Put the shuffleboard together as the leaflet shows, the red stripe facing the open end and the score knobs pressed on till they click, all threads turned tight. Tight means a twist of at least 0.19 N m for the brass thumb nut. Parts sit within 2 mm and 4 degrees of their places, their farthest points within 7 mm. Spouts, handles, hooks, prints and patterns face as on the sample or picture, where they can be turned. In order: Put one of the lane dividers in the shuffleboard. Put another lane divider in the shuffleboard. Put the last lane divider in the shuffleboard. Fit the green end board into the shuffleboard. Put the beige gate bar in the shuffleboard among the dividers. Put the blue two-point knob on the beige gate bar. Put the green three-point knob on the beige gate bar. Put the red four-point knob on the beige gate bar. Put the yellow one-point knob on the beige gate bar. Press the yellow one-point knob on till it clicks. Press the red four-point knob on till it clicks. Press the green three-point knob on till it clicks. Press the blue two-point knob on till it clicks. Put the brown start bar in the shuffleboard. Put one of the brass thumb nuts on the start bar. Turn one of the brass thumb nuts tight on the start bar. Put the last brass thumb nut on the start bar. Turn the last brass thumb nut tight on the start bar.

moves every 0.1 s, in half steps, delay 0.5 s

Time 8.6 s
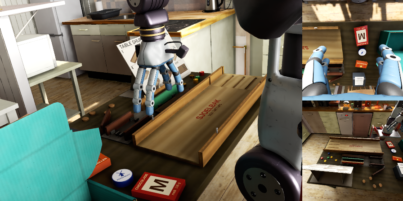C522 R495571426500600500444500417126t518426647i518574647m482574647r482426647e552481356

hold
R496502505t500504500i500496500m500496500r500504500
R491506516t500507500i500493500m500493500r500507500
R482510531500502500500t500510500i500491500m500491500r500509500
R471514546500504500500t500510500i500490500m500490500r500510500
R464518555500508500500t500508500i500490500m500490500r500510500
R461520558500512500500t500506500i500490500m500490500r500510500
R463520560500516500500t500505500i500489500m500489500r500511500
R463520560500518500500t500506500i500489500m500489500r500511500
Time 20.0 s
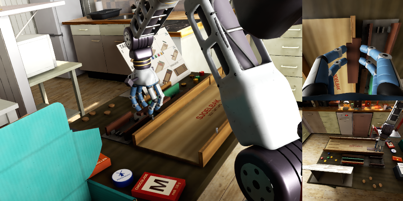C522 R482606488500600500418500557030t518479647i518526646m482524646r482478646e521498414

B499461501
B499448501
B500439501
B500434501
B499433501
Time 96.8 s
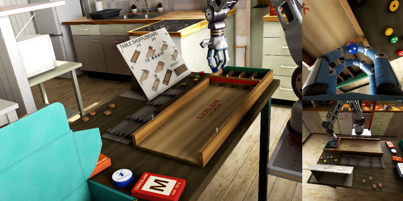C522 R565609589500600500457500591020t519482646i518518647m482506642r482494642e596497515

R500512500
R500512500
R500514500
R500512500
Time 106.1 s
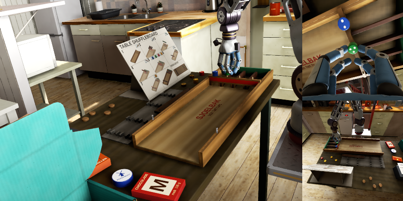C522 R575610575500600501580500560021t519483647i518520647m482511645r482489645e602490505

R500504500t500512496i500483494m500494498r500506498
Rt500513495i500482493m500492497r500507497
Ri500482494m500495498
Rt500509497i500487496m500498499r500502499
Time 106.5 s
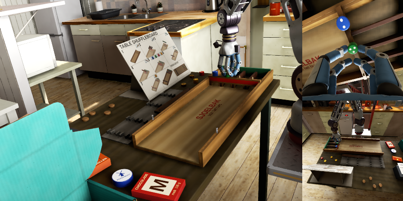C522 R575613575500600501580500560021t519483647i518519647m482510644r482491644e602491506

R500502500t500503499i500496499m500499500r500501500
Rt500499500i500501500m500501500r500499500
R500500500m500501500r500499500
Rt500499500m500502500r500499500
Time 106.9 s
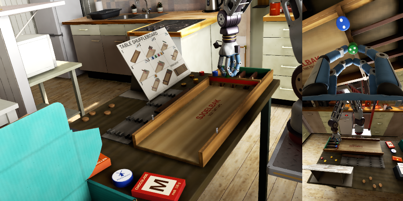C522 R575613575500600501580500560021t519483647i518520647m482507643r482493643e602491506

Rt500499500i500501500r500498500
R500498500t500497500i500503500m500503500r500497500
R500488500t500493500i500507500m500510502r500490502
R499474502t500494500m500513503r500487503
R497462510t500497500i500503500m500512503r500488503
R492460524i500499500m500508502r500492502
R484470555500498500500i500498500
R472488584500496500500
R463506612500494500500r500499500
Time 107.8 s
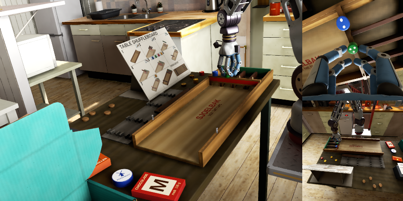C522 R575612575500600501580500560030t519478647i518524647m482512643r482488643e602491506

R458518626500492500500m500501500r500499500
R458524633500490500500
R458524633500490500500
R459524632500492500500
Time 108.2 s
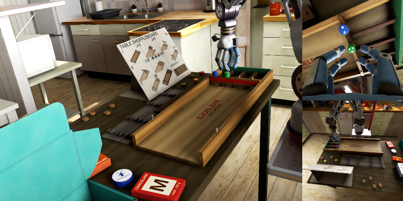C522 R573605580500600501580500560035t519475647i518526647m482523647r482476646e602491506

R460524627500492500500
R465526611502494501500
R470528590502496501500
R480530563
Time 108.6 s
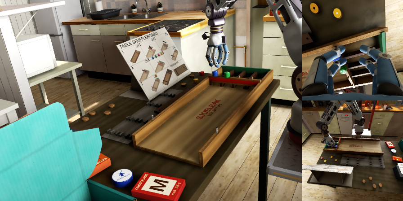C522 R566607605500600500576500564035t519475647i518525647m482524647r482475646e596503525

R488530539
R495522516
R498514506
hold
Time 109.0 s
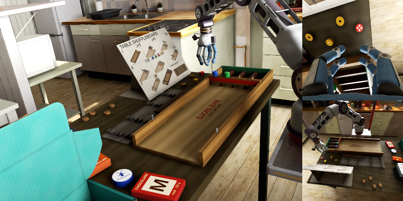C522 R558613629500600499573501569035t519475647i518525647m482525647r482475647e589525544

hold
hold
R502512501
R500526503
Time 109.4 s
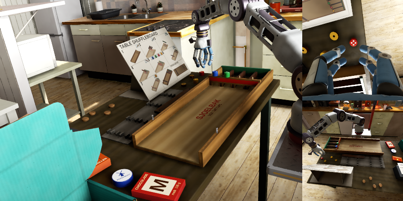C522 R555618638500600499572501569035t519475647i518525647m482525647r482475647e587538552

R500544503
R500550503
R500544500
R500528500
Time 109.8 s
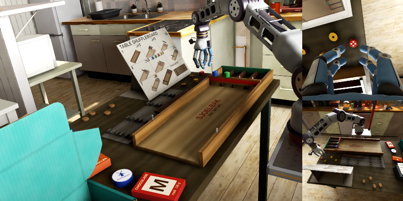C522 R555619639500600500572500569035t519475647i518525647m482525647r482475647e587538552

R500510500
hold
R500500500
hold
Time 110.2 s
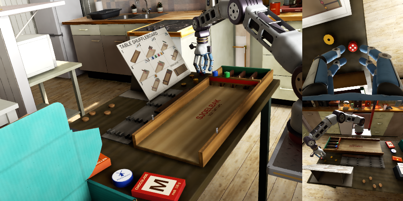C522 R555628639500600500572500569035t519475647i518525647m482525647r482475647e586541553

R500500500
Rt500505500i500496500m500496500r500503500
Rt500506500i500495500m500495500r500505500
Rt500506500i500495500m500495500
Rt500506500i500495500m500495500r500505500
Ri500495500m500495500r500505500
Rt500503499i500496499m500497499r500503499
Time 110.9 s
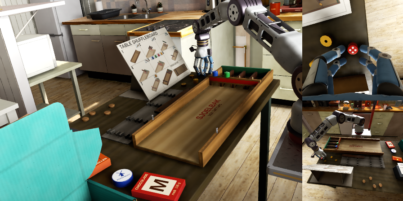C522 R555630639500600500572500569035t519475647i518525647m482525647r482475647e586542554

Rt500508497i500488496m500491497r500509497
Rt500513495i500481493m500485494r500514494
R500494500t500513494i500481492m500486494r500514494
R500482500t500514494i500480492m500490496r500510496
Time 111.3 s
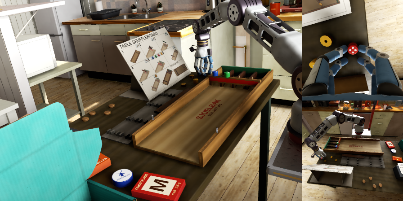C522 R555630639500600500572500569023t519482647i518521647m482519647r482480647e586542554

R501460498500498500500t500512496i500482494m500496499r500504500
R502434497i500483494m500497499r500503500
R507408488500496500500t500511496i500484494m500498499r500502499
R512392474500494500500t500509497i500487496m500499500r500499500
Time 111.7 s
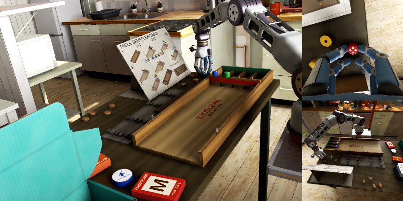C522 R555630639500600500572500569021t519483647i518519647m482510644r482490644e586542554

R521394456500492500500t500507498i500490497m500502501r500497501
R528414439500492500500t500506498i500491498m500504502r500496502
R537444420500490500500t500506498i500492498m500505502r500496502
R546472402498490499500t500505498i500494498m500505501r500496501
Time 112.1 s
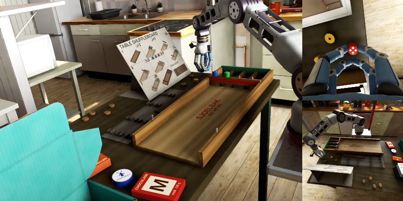C522 R555623639500600500572500570020t519483647i518519647m482506643r482493643e587539552

R553492385498490499500t500504499i500494498m500504501r500496501
R558498376498490499500m500503501
R561500371500488500500t500506498i500491497m500499500r500501500
R561502371497488500500t500508498i500489497m500496499r500503499
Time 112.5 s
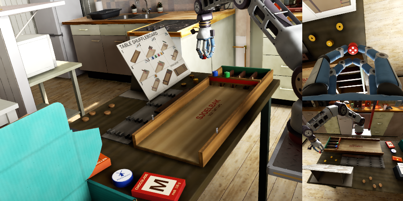C522 R559603631500600500568500573021t519483647i518520647m482508644r482491644e590523543

R560502370497488500500i500490497
R559504374497490500500t500507497m500498499
R553510385498492499500t500505498i500492498m500501500r500499500
R543522405t500504498i500493498m500503501r500497501
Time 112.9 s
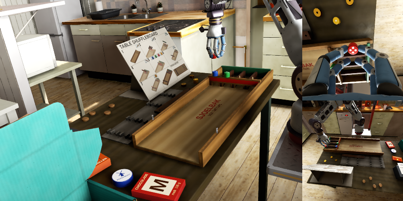C522 R569599609500600501563500578022t519483647i518520647m482513645r482486645e598503525

R530534433498498499500i500494498m500504501
R519540462m500502501
R509536484t500506498i500491497m500499499r500502499
R502524497t500508497i500487496m500495498r500505498
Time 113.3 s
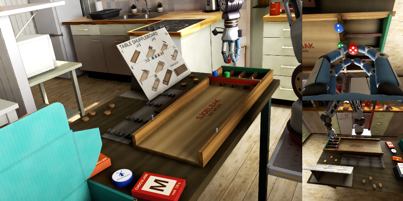C522 R581599583499600500557500582021t519483648i518520647m482510645r482489645e606490505

R500510500t500509497i500486496m500494498r500506498
Rt500510496i500486495m500495498r500505498
R500500500t500509497
Rt500508497i500489496m500501500r500499500
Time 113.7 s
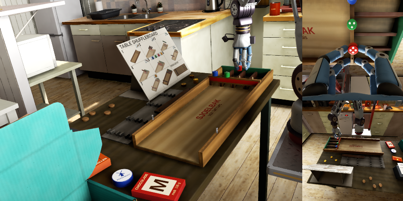C522 R588606568500600500555500584021t519483647i518520647m482513645r482486645e609486497

Rt500507498i500490497m500502501r500498501
Rr500497501
Rr500498501
Ri500491497m500501501
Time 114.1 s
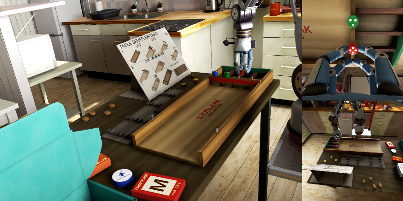C522 R589609568500600500555500584020t519483647i518519647m482508643r482492643e609487497

Rt500507498m500502501r500499501
Rt500506498i500492498m500502501r500498501
R497502500t500505498i500493498m500503501r500498501
R497506500i500494498r500497500
R499508502t500504499m500503501r500497501
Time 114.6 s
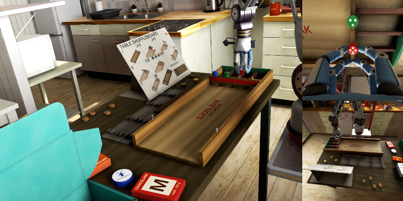C522 R589609568500600500555500584021t519483647i518520647m482509644r482490644e609487498

R500508500t500505498i500493498m500501500r500499500
R500510500t500507498i500489497m500497499r500503499
R500512500t500508497m500496498r500504498
R500512500t500508497i500487496m500495498r500505498
R500512500i500489496m500498499r500502499
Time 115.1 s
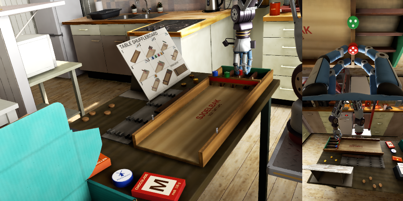C522 R588609568500600500555500584021t519483647i518520647m482512645r482487645e608487498

R500514500r500501500
R500512500t500507498r500499501
Ri500490497m500501501
R500504500
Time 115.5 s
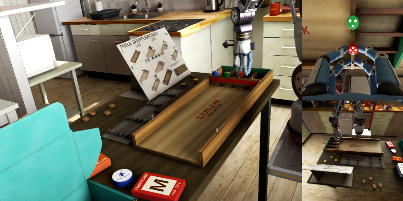C522 R588611568500600500555500584021t519483647i518520647m482510644r482489644e608487499

hold
Ri500491498m500501500r500499500
Rt500506498i500492498m500501500
Rt500503499i500496499
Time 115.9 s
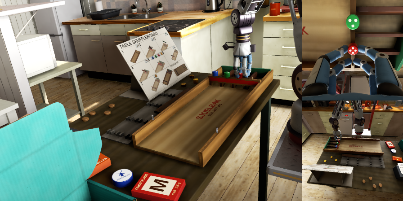C522 R588613568500600500555500584021t519483647i518519647m482508644r482490644e608488501

R500502500t500500501i500499500m500499500r500501500
Rt500499500i500501500m500500501r500501500
Rm500501500r500499500
Rt500499499i500501500m500502500r500498500
R501500498t500499500i500501500r500497500
R501492498t500495500i500505500m500506501r500494501
R500482500t500493499i500507499m500511501r500490501
R495464504t500495499m500511501r500490501
R491448508i500502500m500508501r500493501
R478442523i500499500r500496501
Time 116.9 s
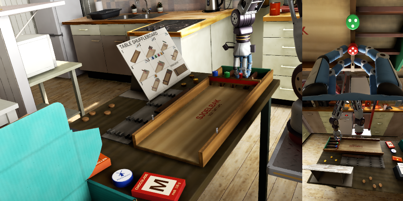C522 R588613568500600500555500584025t519481647i518521647m482511645r482488644e608488501

R458448543i500498500m500503500
R435464564i500498500m500502500
R416480582r500499500
R405494594
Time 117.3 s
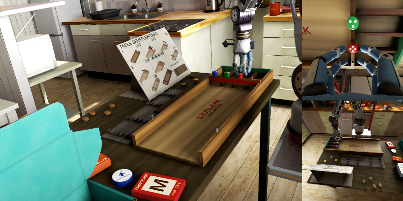C522 R588609569500600500555500584037t519475646i518527646m482521646r482478645e608487499

R400500597502502501500
R401502596
R405506594
R415518587
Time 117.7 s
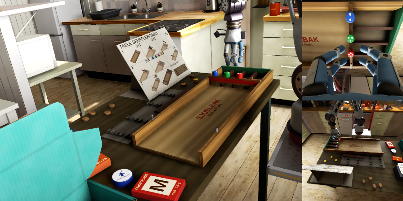C522 R578599578500600500555500584035t519475646i518526646m482525646r482476646e606488500

R429536572
R446556552
R466570532
R481570518
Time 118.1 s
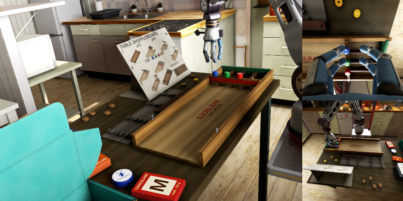C522 R558599597500600500556500583035t519475646i518525646m482525646r482475646e595498516

R494558508
R499540502
R500522500
R500510500
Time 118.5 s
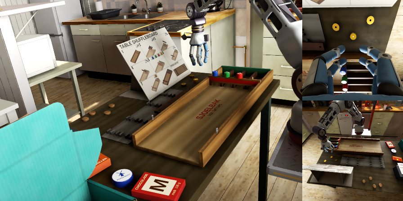C522 R544609611500600500556500583035t519475646i518525646m482525646r482475646e584514532

hold
hold
hold
R501512498
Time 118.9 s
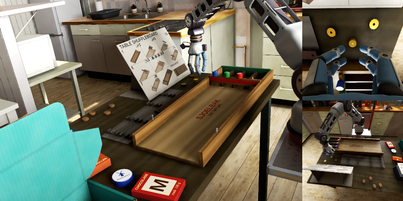C522 R543618612500600500556500583035t519475646i518525646m482525646r482475646e583517535

R501528498
R501546498
R501552498
R501544498
R500528500
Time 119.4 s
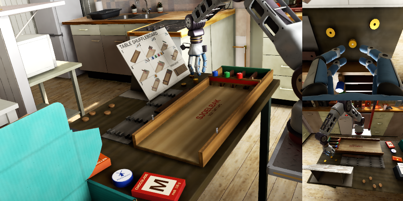C522 R543619612500600500556500583035t519475646i518525646m482525646r482475646e583517535

R500514500
hold
hold
hold
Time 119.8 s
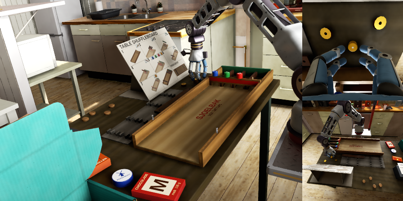C522 R544627612500600500556500583035t519475646i518525646m482525646r482475646e582520537

Rt500503500i500497500m500497500r500503500
Rt500506500i500494500m500494500r500506500
Rt500506500m500496500r500504500
Rt500504500i500496500m500496500r500504500
Rt500504500i500496500m500496500r500504500
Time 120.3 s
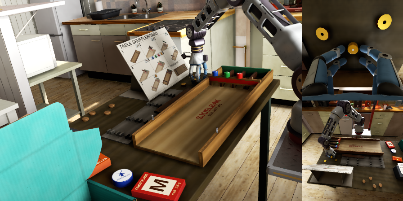C522 R544630612500600500556500583035t519475646i518525646m482525646r482475646e581521538

Rt500499500i500501500m500496500
Rt500502499i500496499m500497499r500503499
Rt500508497i500488496m500491497r500509497
Rt500513495i500481493m500485493r500515493
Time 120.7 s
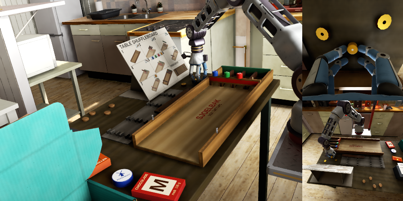C522 R544630612500600500556500583024t519480646i518520646m482520646r482480646e581521538

Rt500514495i500481493m500485494r500515494
R500494500t500514495i500480492m500490496r500510496
R500482500
R500460500
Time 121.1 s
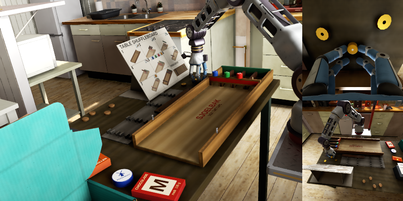C522 R544630612500600500556500583023t519481646i518520646m482516646r482484646e581521538

R502436497500496500500
R509412492500484500500
R519394484500470500500
R533396472500462500500
